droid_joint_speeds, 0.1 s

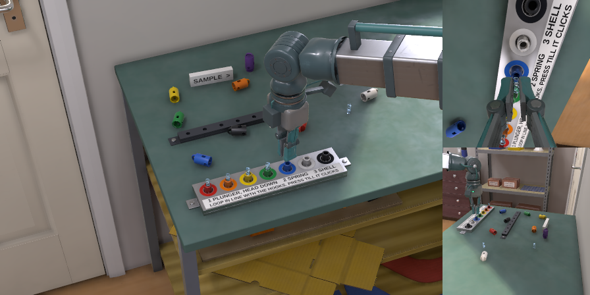R joints 34 79 69 69 0 -79 121, 537 -329 65, 0 0 -100, -43 90 0, 7. Torso joints 695. Base. Camera 742 738 1059, -5 -74 -67, -99 11 -5

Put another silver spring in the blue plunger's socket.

[-0.02, -0.05, 0.004, 0.004, 0.00, 0.05, 0.02, 0.96, 0.000, 0.000, 0.000, 0.00]
